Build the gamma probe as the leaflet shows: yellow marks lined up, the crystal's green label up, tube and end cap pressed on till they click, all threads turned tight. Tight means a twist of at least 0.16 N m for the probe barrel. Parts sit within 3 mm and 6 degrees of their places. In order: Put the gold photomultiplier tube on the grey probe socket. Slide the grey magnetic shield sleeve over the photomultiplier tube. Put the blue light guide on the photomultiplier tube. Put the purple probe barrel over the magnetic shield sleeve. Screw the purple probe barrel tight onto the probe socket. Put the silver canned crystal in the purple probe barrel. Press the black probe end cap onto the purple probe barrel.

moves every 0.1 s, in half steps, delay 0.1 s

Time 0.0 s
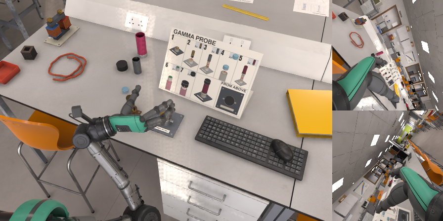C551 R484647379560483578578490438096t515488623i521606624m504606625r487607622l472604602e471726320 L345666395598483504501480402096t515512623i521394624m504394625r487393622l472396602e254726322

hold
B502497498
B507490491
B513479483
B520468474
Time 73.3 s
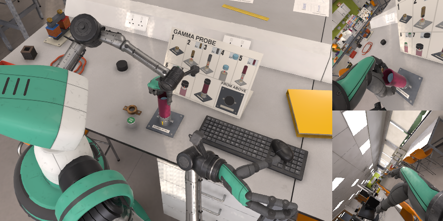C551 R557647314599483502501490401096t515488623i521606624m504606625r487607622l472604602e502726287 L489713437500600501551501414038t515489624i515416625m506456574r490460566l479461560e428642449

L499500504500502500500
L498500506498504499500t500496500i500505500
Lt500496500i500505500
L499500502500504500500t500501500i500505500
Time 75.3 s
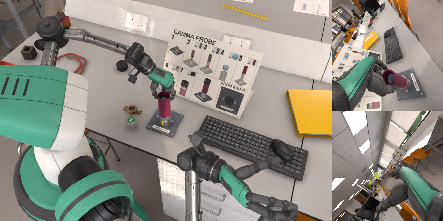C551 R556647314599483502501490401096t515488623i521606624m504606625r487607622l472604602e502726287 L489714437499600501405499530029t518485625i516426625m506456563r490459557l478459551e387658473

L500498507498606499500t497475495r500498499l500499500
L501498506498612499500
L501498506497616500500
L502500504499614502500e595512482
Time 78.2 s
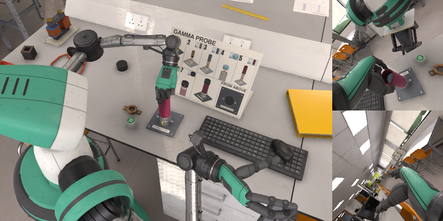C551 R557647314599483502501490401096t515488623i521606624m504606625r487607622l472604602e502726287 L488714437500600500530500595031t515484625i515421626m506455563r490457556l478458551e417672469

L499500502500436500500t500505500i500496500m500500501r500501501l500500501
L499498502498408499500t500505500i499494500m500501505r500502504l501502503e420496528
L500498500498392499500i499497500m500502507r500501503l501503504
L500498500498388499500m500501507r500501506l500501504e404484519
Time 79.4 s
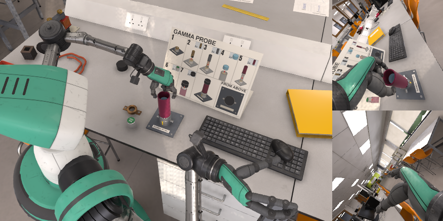C551 R556647314599483502501490401096t515488623i521606624m504606625r487607622l472604602e502726287 L489714437500600500400499492039t515490624i515416626m506457574r490459565l479460559e389661474

L502500501500388500500
L500500500502388501500
L500498500502386501500e601456460
L499500502502386501500
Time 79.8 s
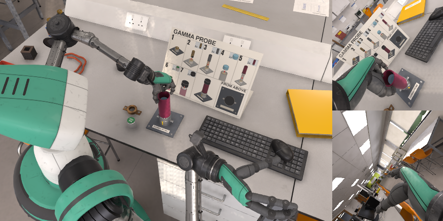C551 R557647314599483502501490401096t515488623i521606624m504606625r487607622l472604602e502726287 L489714438500600499427499432039t515490624i515416626m506457574r490459566l479461559e400655470

L499500502500386503500e599474449
L497500500500388503500e591470440
L497500498499388504500e579452426
L497498498500388503500e568450421
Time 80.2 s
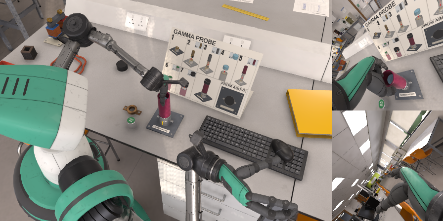C551 R557647314599483502501490401096t515488623i521606624m504606625r487607622l472604602e502726287 L489714438501600499495499400039t515490624i515416626m506457574r490459566l479461560e418649461

L498498499500414503500
L500496500500456503500
hold
L499498502500498500500
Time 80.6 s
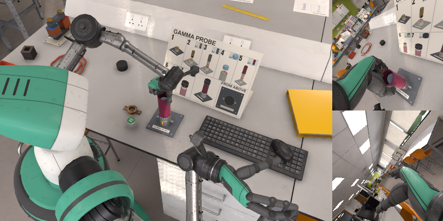C551 R557647314599483502501490401096t515488623i521606624m504606625r487607622l472604602e502726287 L489714438500600500551500414039t515490624i515416626m506457574r490459566l479461560e428643451

L497500500
hold
Lt500497500i500503500
L501500498500502500500t500496500i500505500
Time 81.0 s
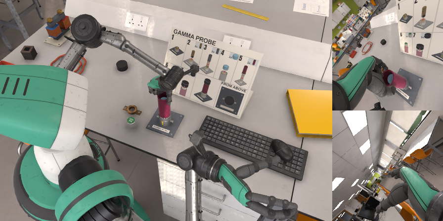C551 R556647314599483502501490401096t515488623i521606624m504606625r487607622l472604602e502726287 L488714438500600500552500414039t515490624i515417626m506457574r490459566l479461560e428643451

L500500500500504500500t500496500
L500500500500504500500t500496500i500505500
L500498500500504500500t500496500i500505500e498492496
L500498500500506500500t500501500i500506500
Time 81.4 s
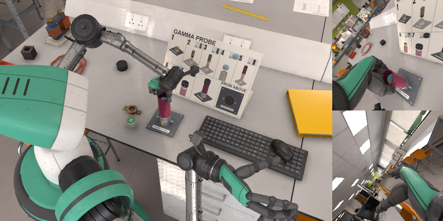C551 R557647314599483502501490401096t515488623i521606624m504606625r487607622l472604602e502726287 L488714438500600500550500413032t515486625i515422626m506457574r490459566l479461560e428643451

L500498500500516500500t500499500i500502500
L500500500500552500500t501490499i502511498m500500499r500500499l500499499
L500500500500590500500t501480497i502519496m500500497r500500497l501500497
L500498500501610498500t501477495i503523494m500500497l501500497e429490540
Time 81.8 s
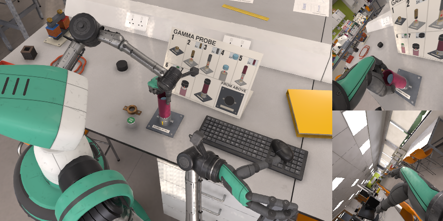C551 R557647314599483502501490401096t515488623i521606624m504606625r487607622l472604602e502726287 L489714438500600500528500404029t515485625i515425625m506457573r490459565l478461559e423642454

L500498500501614498500t501477495m500500497r500500497l501499497
L500498500501614498500t501475495i503523494m500500497r500500497l501499498
L500498500501616498500m500500497l500500498e401528554
L500496500501616498500m500500497r500500497l500500498
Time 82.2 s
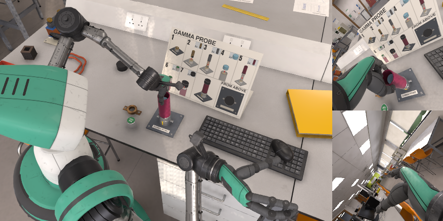C551 R557647314598483502501490401096t515488623i521606624m504606625r487607622l472604602e502726287 L489714438499600500461499408029t515485624i515426625m506457570r490459561l479460555e410642461

L499496502501614498500e404546544
L499498502501610498500m500500497r500499497l500499498
L499496502500606497500
L499496504500602497500
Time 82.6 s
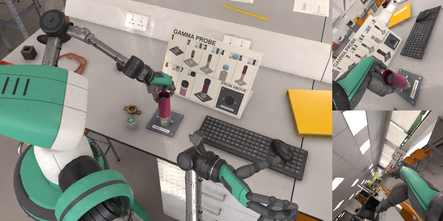C551 R557647314598483502501490401096t515488623i521606624m504606625r487607622l472604602e502726287 L489714437499600501407499463028t516485624i515426625m506457566r490459558l479460553e393651469

L499498504500598497500t499475495m500499498r499499498l500499499
L499498504498598499500e498554516
L501498506498600499500e519572519
L500498507498604499500
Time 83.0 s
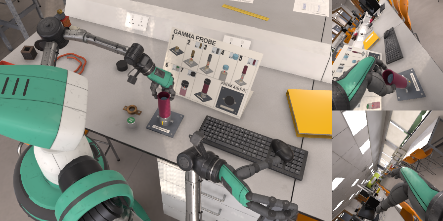C551 R556647314599483502501490401096t515488623i521606624m504606625r487607622l472604602e502726287 L488714436499600501408499539029t517484625i515425625m506456563r490458556l478458551e388664474

L500498507498608499500
L501498506499612502500t497477495i503525494m500499499r500499500
L502498504499616502500
L500498503499606502500
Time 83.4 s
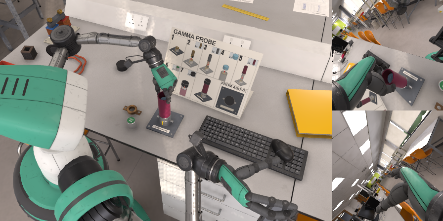C551 R556647314599483502501490401096t515488623i521606624m504606625r487607622l472604602e502726287 L488714437500600502450499587028t517483625i515424625m506455563r490458556l478458551e397670475

L500498503497578500500
L500498503499552502500e549496484
L500498503499540502500
L500500500500496500500
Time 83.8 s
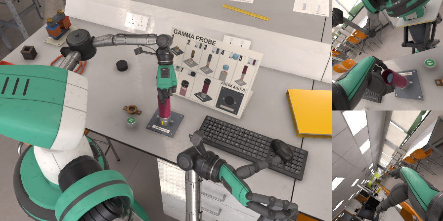C551 R556647314599483502501490401096t515488623i521606624m504606625r487607622l472604602e502726287 L488714437501600500509500600028t515483624i515424626m506455562r490457556l478458551e412672471

hold
hold
hold
hold
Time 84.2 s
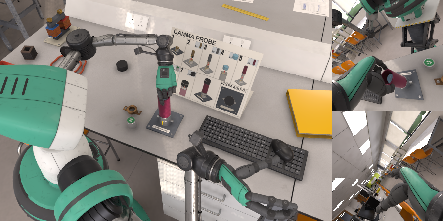C551 R556647314598483502501490401096t515488623i521606624m504606625r487607622l472604602e502726287 L488714437502600500504500600028t513483624i515424626m506455562r490457556l478458551e410672472

L506498502498496503500t501482497i502521496
L508498503t500493499i500508499
L506500505499494504500t500501500i500499500
L505500504500490503500
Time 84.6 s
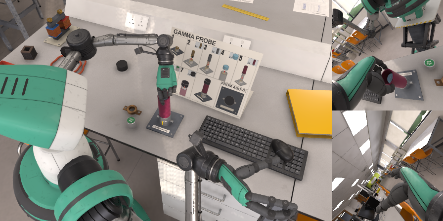C551 R556647314598483502501490401096t515488623i521606624m504606625r487607622l472604602e502726287 L488714437500600500503500600029t515483624i516423626m506455562r490457556l478458551e411673472

L504500501499480502500t499502500i500499500
L502498501499468502500t499503500
L500498500499436502500t500505500i500497500m500500501r500500501l500500501
L500498500500406500500t500505500i499495500m500501505r500501502
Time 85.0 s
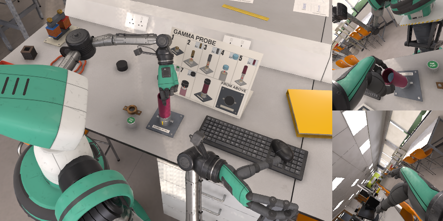C551 R557647314599483502501490401096t515488623i521606624m504606625r487607622l472604602e502726287 L489714437499600500491500600033t514485624i516420626m506455562r490457556l478458551e408673473

L500498500500388500500t501503500m500501506r500502506l501503503e409484516
L500498500500386500500i500499500m500500506r500501504l500501503
L501498498498390499500m500500506l501502504
L501498498498396499500m500501505r500500502l501502503
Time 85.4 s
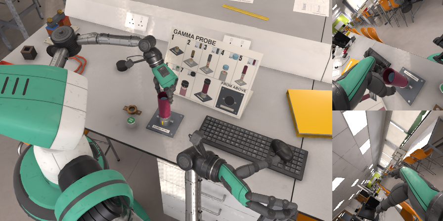C551 R556647314598483502501490401096t515488623i521606624m504606625r487607622l472604602e502726287 L489714438499600500423499564039t514489624i515416626m506455569r490459561l478460555e390669475

L501498498498398499500m500501504l501501503e475466494
L500500500500400500500r500500502
L501498498500398500500r500500502
L501500498500392503500r500500502l500500501
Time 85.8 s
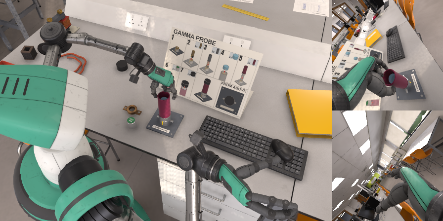C551 R556647314598483502501490401096t515488623i521606624m504606625r487607622l472604602e502726287 L489714438499600499400499499038t515490624i515416626m506457574r490459564l479461558e388663474

L502500501502386501500l500500501e574456480
L502502501502382501500r500501501
L502500501502382501500r500501501e602454463
L500500500500384503500
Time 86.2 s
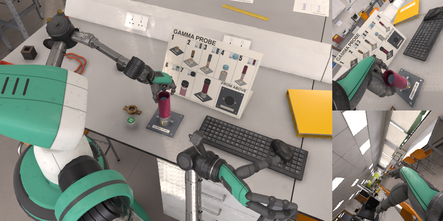C551 R556647314599483502501490401096t515488623i521606624m504606625r487607622l472604602e502726287 L489714438500600498429499429038t515490624i515416626m506457574r490460566l479461559e404655470

L499500502502384504500
L498502499501384506500e597470442
L498502499501384506500e583444424
L497498498502384504500e569428409
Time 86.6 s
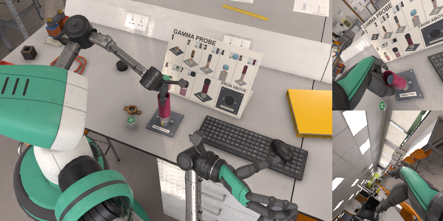C551 R557647314599483502501490401096t515488623i521606624m504606625r487607622l472604602e502726287 L489714438500600499491499400039t514490624i515416626m506457574r490460566l479461559e418652463

L497498498500404503500e551450426
L500496497500444503500
hold
hold
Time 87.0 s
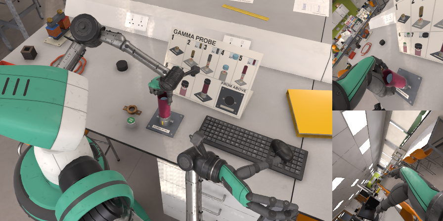C551 R557647314599483502501490401096t515488623i521606624m504606625r487607622l472604602e502726287 L489714438499600500552500415038t514490624i515416626m506457574r490460566l479461559e429642449

hold
L500498500500502500500t501498500
L501498498500504500500t501495500i500503500
hold
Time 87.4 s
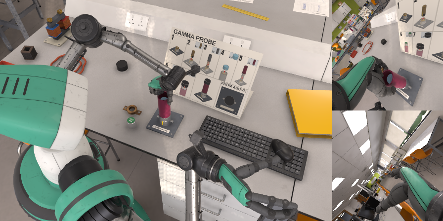C551 R557647314599483502501490401096t515488623i521606624m504606625r487607622l472604602e502726287 L489714438499600500552500415037t515489624i515417626m506457574r490460566l479461559e429642449

L498500499500504500500t500496500i500504500
L497500500500506500500t500496500i500505500
L499500502500514500500
L500500500501548498500t500502500i500506500
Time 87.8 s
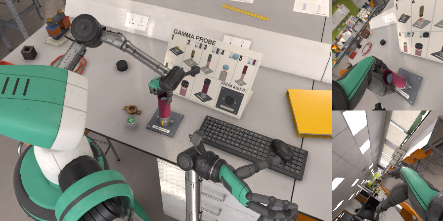C551 R557647314599483502501490401096t515488623i521606624m504606625r487607622l472604602e502726287 L489714438499600500549500413031t516485625i515422626m506457574r490460566l479461559e428642450

L500500500500586497500t499497499i500504499e450486528
L500498500500612497500t500487498i501512498m500500498r500500498l500499499
L500496500501616498500t501479496i502520495m500500497r500500497l501500497e416496547
L498498499501616498500t500476496i502522495m500500497r500500497l501499497
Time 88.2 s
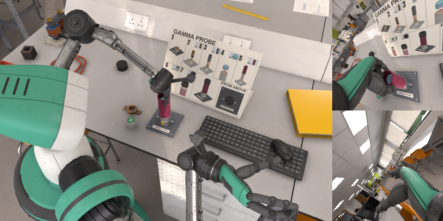C551 R557647314599483502501490401096t515488623i521606624m504606625r487607622l472604602e502726287 L489714438499600499492499400029t516485624i515425625m506457573r490460565l478461558e416640457

L500498500501616498500t500475495i503522495m500500497r500500497e400522556
L499496502501618498500m500500497r500500497l501499498
L498496503501616498500t499475495m500500497r500500497l500500498
L499498504500612497500m500500497r500500497l500500498e412556542
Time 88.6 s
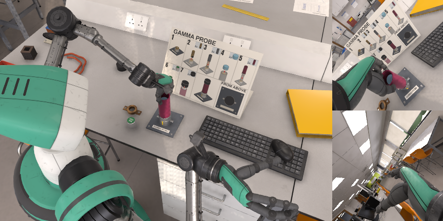C551 R557647314598483502501490401096t515488623i521606624m504606625r487607622l472604602e502726287 L489714437499600500430499429028t517485624i516427625m506456569r490460561l479460555e402644465

L499498504500608497500
L500496507500602497500i501521494m500500497r500499497l500499498
L500498507500596497500
L501498508500596497500e493564520
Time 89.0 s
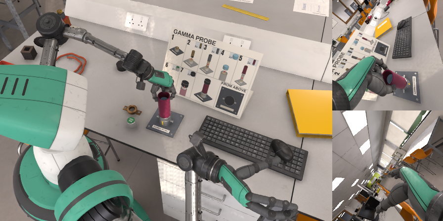C551 R556647314598483502501490401096t515488623i521606624m504606625r487607622l472604602e502726287 L489715436498600500400498496028t518484625i517426626m506456566r490460558l479460553e388655471

L501498508498600499500m500499498r500499499l500499499e515576521
L502498511498604499500
L502498511498610499500
L503498510498614499500t495477494i502523494r499499499
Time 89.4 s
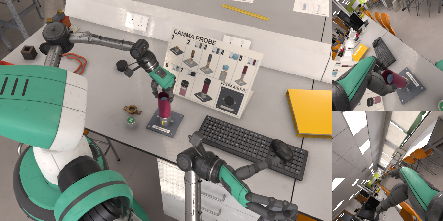C551 R556647314598483502501490401096t515488623i521606624m504606625r487607622l472604602e502726287 L488714436499600501426498567028t520483625i516425625m506455563r490458557l478458551e393668475

L504498508497616500500
L505500506497616500500
L506500505498616499500t494479495r500499500e607510469
L505498504498608499500e596498464
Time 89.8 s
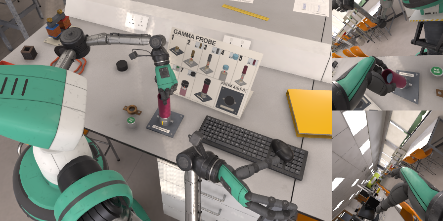C551 R556647314598483502501490401096t515488623i521606624m504606625r487607622l472604602e502726287 L488715437499600500495500600027t519481624i515423625m506455563r490458556l478458551e411673472

L506498502499568502500
L507498500499528502500
hold
hold
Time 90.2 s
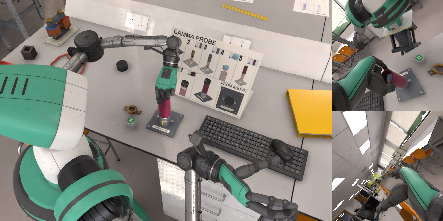C551 R556647314599483502501490401096t515488623i521606624m504606625r487607622l472604602e502726287 L488714437499600500535501594027t518481624i515423625m506455563r490457556l478458551e419672468

L503500500500500500500
hold
hold
hold
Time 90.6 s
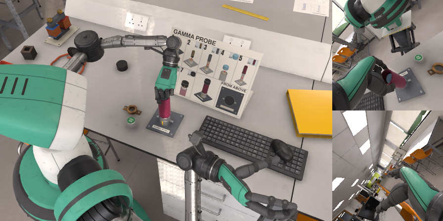C551 R556647314598483502501490401096t515488623i521606624m504606625r487607622l472604602e502726287 L487714437500600500536500593027t516481624i515424625m506455563r490457556l478458551e419672469

hold
L506498499500496500500t498489498i502514498
L506498499500494500500t500499500i500501500
L506498499500492500500t500501500i500499500
L506498499499492502500t500501500i499499500
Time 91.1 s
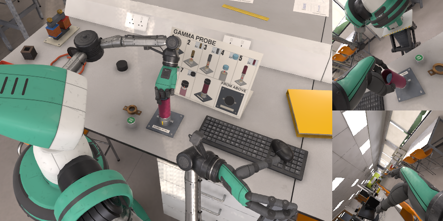C551 R556647314598483502501490401096t515488623i521606624m504606625r487607622l472604602e502726287 L488714437500600500533500594029t517483624i516421626m506455563r490457556l478458551e418672469

L504498498499484502500t499502500i499499500
L503500500500468500500t500502500i500499500
L500500500500436500500t499507500i500495500m500501504r500502502l500501501
L499498502500408500500t499506500m500501507r500501504l500500503e417494529
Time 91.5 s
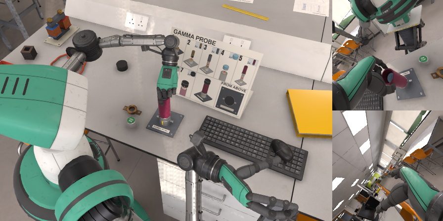C551 R557647314599483502501490401096t515488623i521606624m504606625r487607622l472604602e502726287 L489715437499600500511500599034t517486624i515418626m506456564r490458557l478459552e413673471

L499498502500390500500t499504500i500498500m500501507r500503505l500501503
L500496500500386500500t499501500m500500506r500501506l501503504
L501498498498386499500m500500504l501502504e411482514
L501498498498388499500r500499503l501501503
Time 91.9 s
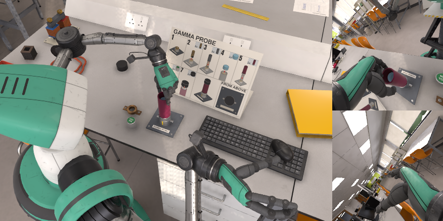C551 R556647314598483502501490401096t515488623i521606624m504606625r487607622l472604602e502726287 L489714437499600500447499585039t515490624i515416626m506457572r490460563l478461556e400671475

L501498498498392499500r500500502
L500500497498398499500m500500501r500500502l500500502e458472497
L501498498500402500500
L501498498500402500500
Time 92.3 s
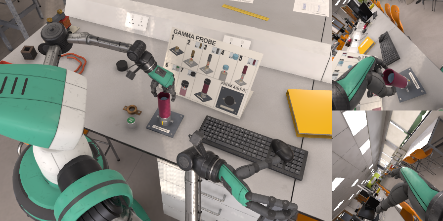C551 R556647314599483502501490401096t515488623i521606624m504606625r487607622l472604602e501726287 L489715437499600499402499520039t515490624i515416626m506457574r490460566l478461559e387665474

L503498500500398500500
L503500500502394501500e552460486
L503500500502388501500
L503500500502386501500e592448468
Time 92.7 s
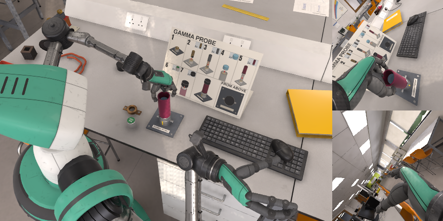C551 R556647314599483502501490401096t515488623i521606624m504606625r487607622l472604602e502726287 L489714437499600498409499459039t515490624i515416626m506457574r490460566l478461559e391660473

L502500501502386501500
L500500503502386504500
L497502500501386506500e601476450
L498500499501386506500e594468440
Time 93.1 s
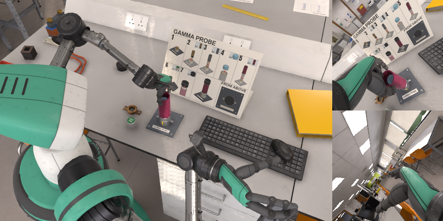C551 R556647314599483502500490401096t515488623i521606624m504606625r487607622l472604602e502726287 L489714438500600498473498404039t515490624i515416626m506457574r490460566l478461559e414651464

L498500499502386504500e580452427
L498498499502386504500e569450422
L498498499500406503500e551460433
L498498499500448503500
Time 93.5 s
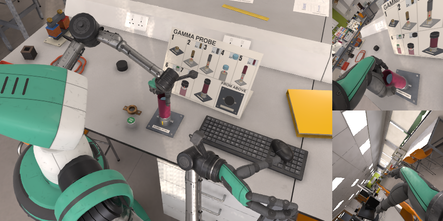C551 R557647314599483502500490401096t515488623i521606624m504606625r487607622l472604602e502726287 L489715438500600500546500411039t515490624i515416626m506457574r490460566l478461559e428642451

hold
L497500500499498502500
hold
L500498500500500500500
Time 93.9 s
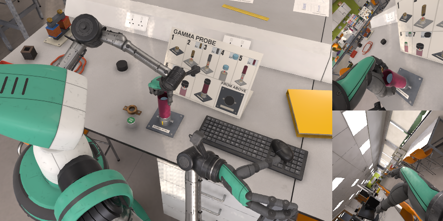C551 R556647314599483502501490401096t515488623i521606624m504606625r487607622l472604602e501725287 L489714438499600499552500415039t515490624i515416626m506457574r490460566l478461559e429642449

hold
L500500500
Lt500495500i500504500
L500500500500502500500
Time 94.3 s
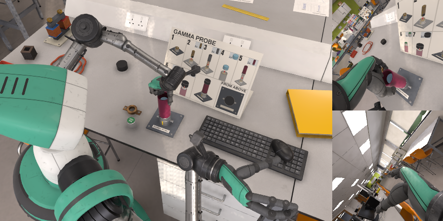C551 R557647314599483502501490401096t515488623i521606624m504606625r487607622l472604602e501725287 L489714438499600500552500415037t515489624i515417626m506457574r490460566l478461559e429642449

L500500500500504500500i500504500
L500500500500504500500t500496500i500505500
L500498500500504500500i500505500
L498498499500506500500t500501500i500506500
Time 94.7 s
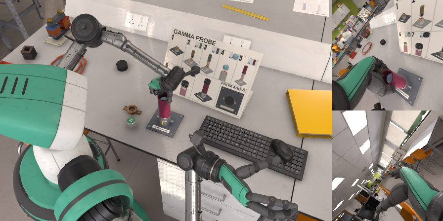C551 R557647314599483502501490401096t515488623i521606624m504606625r487607622l472604602e501725287 L489714438499600500550500414030t515485624i515422626m506457574r490460566l478461559e429642449

L498498499500524500500t500492499i500509498m500500499r500500499
L501500498500558497500t501481497i502519496m500500497r500500497l501499498e467486515
L501498498500590497500t501470493i503528492
L500498497501604498500m500500497r500500497l501499497
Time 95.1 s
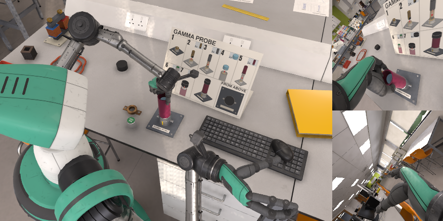C551 R557647314599483502501490401096t515488623i521606624m504606625r487607622l472604602e502726287 L489715438500600499517499402028t515483624i515425625m506457572r490460564l479460558e423640452

L500498500501604498500t502470493i504529492m500500497r500500497e425500545
L500498500501604498500m500500497r500500497l500500498
L499496502501604498500t501470492m500500497r500500497l500500498
L499498502501604498500e406530550
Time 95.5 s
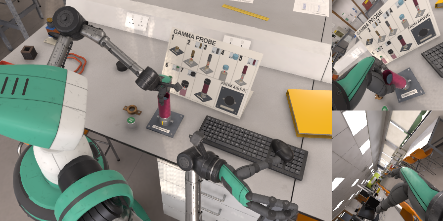C551 R556647314598483502501490401096t515488623i521606624m504606625r487607622l472604602e502726287 L489715437499600500448499415028t516484624i516426625m506457568r490460560l479460555e408642462

L499498502500604497500m500500497r500499497l500499498
L499496502498606499500
L499496504500604497500m500500497r500499498l500499498e424552533
L501498506500600497500
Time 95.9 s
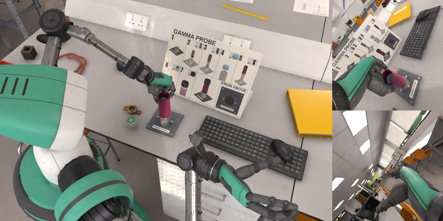C551 R557647314598483502501490401096t515488623i521606624m504606625r487607622l472604602e502726287 L489715436498600499407498462027t516484624i516426626m506457565r490459558l478459553e395648468

L501496506500584497500m500499498r500499498l500499498
L502496507500550497500
hold
L504496505498504499500
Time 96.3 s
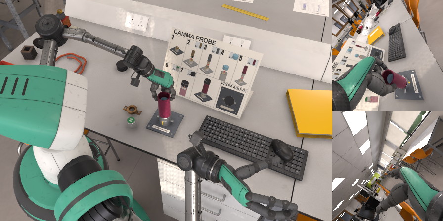C551 R556647314599483502501490401096t515488623i521606624m504606625r487607622l472604602e502726287 L489715437499600500400499510028t519484624i516426626m506456563r490458556l478458551e387656472

Lt496470492m500499500r499499500
hold
hold
L502496504500504500500
L502496504500514500500t495470492
